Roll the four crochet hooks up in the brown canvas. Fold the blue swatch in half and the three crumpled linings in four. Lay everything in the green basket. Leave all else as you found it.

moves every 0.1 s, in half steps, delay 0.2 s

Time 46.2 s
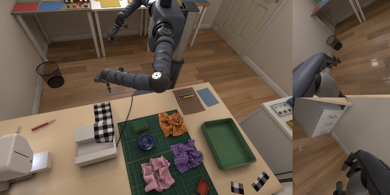C554 R444700544500600500421500439015t517526606i518568608m507544575r490540566l479539559e507637626 L445694411500600500561500421096t515512623i521394624m504394625r487393622l472396602e522619355

B500500484
B500500485
B500500486
B500500488
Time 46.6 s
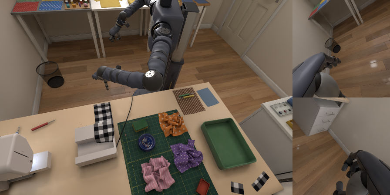C554 R447700549500600500418500443015t517526606i518568608m507544575r490540566l479539559e514637628 L441694417500600500557500418096t515512623i521394624m504394625r487393622l472396602e516619357

B500500489
B500500491
B500500493
B500500495
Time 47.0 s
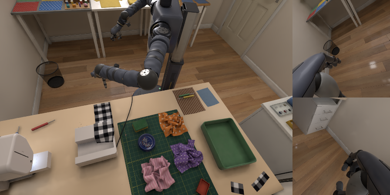C554 R449700553500600500416500446015t517526606i518568608m507544574r490540566l479539559e518637629 L439694421500600500554500416096t515512623i521394624m504394625r487393622l472396602e511619358

hold
B500500496
B500500487
B500500470
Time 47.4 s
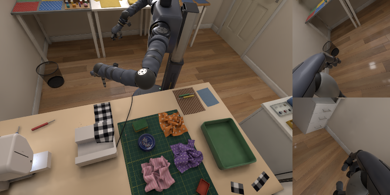C554 R450700554500600500415500447015t517526606i518568608m507544575r490540566l479539559e520637629 L438694422500600500553500415096t515512623i521394624m504394625r487393622l472396602e510619359

R501500502 L499500503 B500500453
R502500504 B500500441
R502500504 L500498504 B500500437
R501500502 B500500441
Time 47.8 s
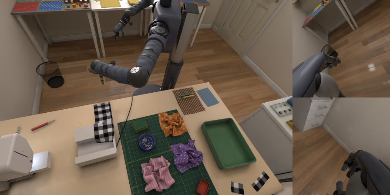C554 R457700564500600500410500456015t517526606i518568608m507544575r490540566l479539559e537636632 L431694434500600500544500410096t515512623i521394624m504394625r487393622l472396602e493619365

L500500500 B500500452
B500500468
R499500498
R498500496 L502500495 B505500505
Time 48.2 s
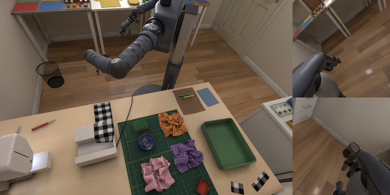C554 R469700579500600500404500471015t517526606i518568608m507544575r490540566l479539559e558636633 L423694455500600500529500404096t515512623i521394624m504394625r487393622l472396602e475619375

B514500521
B524501535
L493504499 B533502548
R493502499 B540502558
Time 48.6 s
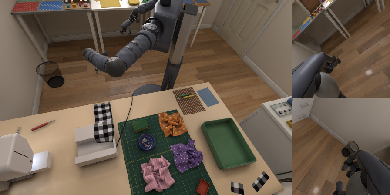C554 R464700578499600500405499469015t517526606i518568608m507544574r490540566l479539559e545637635 L421694452500600500531500405096t515512623i521394624m504394625r487393622l472396602e476619373

B546503565
L501500497 B550503572
R498500496 B552504574
B551504574
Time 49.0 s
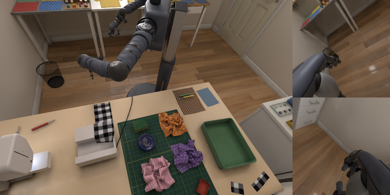C554 R437700567500600500411500455015t517526606i518568608m507544575r490540566l479539559e513637636 L414694437500600500545500411096t515512623i521394624m504394625r487393622l472396602e480619367

B549503570
B545503563
R503498501 B539502555
B531502545
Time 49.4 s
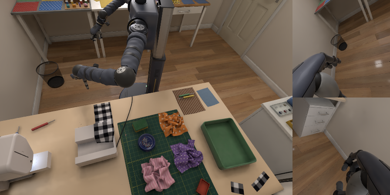C554 R398700542500600500424500434015t517526606i518568608m507544575r490540566l479539559e450637626 L408694410500600500566500424096t515512623i521394624m504394625r487393622l472396602e490619358

R504498503 B522501531
L502498504 B513501518
R505498504 B506501506
R505498504 B508501501
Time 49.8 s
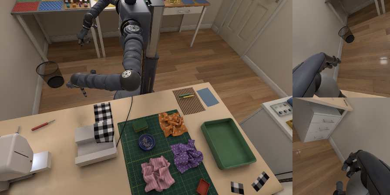C554 R382700526500600500433500426015t517526606i518568608m507544575r490540566l479539559e427637617 L407695396500600500574500433096t515512623i521394624m504394625r487393622l472396602e495619355

L501498502 B516501500
B526501499
R492504497 B536500497
B544500496
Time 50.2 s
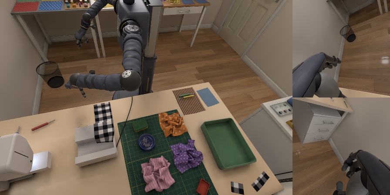C554 R378699524499600499434499425015t517526606i518568608m507544575r490540566l479539559e420637616 L404694394499600500575500434096t515512623i521394624m504394625r487393622l472396602e489619353

B551500497
B557500498
B563500498
B567500498
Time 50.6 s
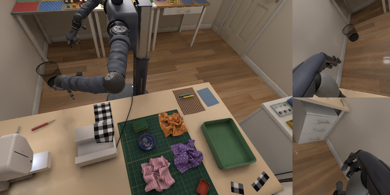C554 R358700520500600500434499425015t517526606i518568608m507544575r490540566l479539559e400637611 L384694390500600500575500434096t515512623i521394624m504394625r487393622l472396602e467619349

B569500498
B570500498
B569500498
B568500498
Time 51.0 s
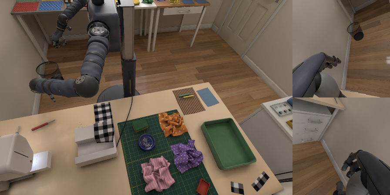C554 R329700513500600500433500425015t517526606i518568608m507544575r490540566l479539559e372637604 L355694383500600500575500433096t515512623i521394624m504394625r487393622l472396602e439619342

B565500498
B560500499
B554500499
B548500499
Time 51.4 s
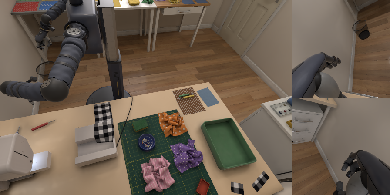C554 R305700508500600500433500425015t517526606i518568608m507544575r490540566l479539559e351637599 L330694378500600500575500433096t515512623i521394624m504394625r487393622l472396602e417619337

B541500499
B532500499
B523500499
B513500499
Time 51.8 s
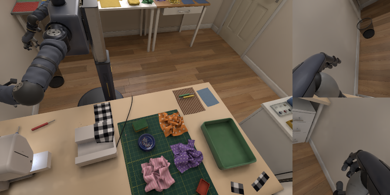C554 R282700502500600500433500425015t517526606i518568608m507544575r490540566l479539559e327637594 L308694372500600500575500433096t515512623i521394624m504394625r487393622l472396602e394619331

B504500501
B500500509
B499500522
B500500534
